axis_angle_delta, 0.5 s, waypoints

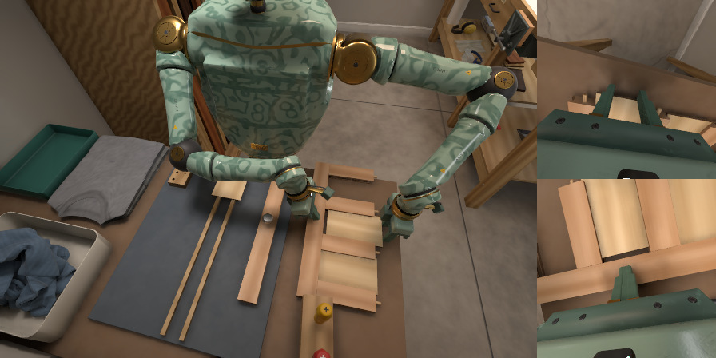R 322 213 835, 0 42 -91, 100 1 0, 0. L 319 424 819, 1 -5 -100, 100 3 1, 40. Base. Camera 742 192 1569, -57 -16 -80, -23 97 -3

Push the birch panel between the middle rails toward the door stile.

right position: 0.0 -0.1 -0.5; rotation: -0.98 0.20 -0.09 0.4; gripper: 0.0
left position: 0.0 -0.7 -0.1; rotation: -0.78 0.61 -0.18 0.1
base: 0.0 0.0 0.0
